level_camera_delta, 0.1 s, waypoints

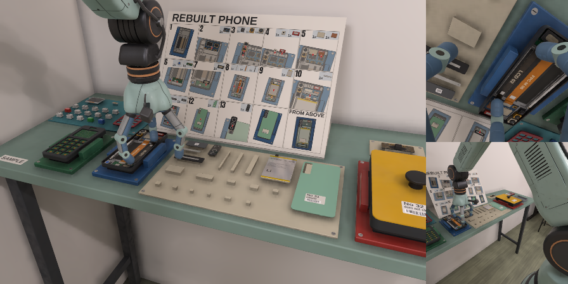R -130 359 635, 1 100 0, -93 1 36, 93, tips 0 -55 147, 48 27 146, -47 27 147. Camera 397, -1 48 88, 100 2 0

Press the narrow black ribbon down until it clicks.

R500516500499499499503t500500500i501502501m498501501
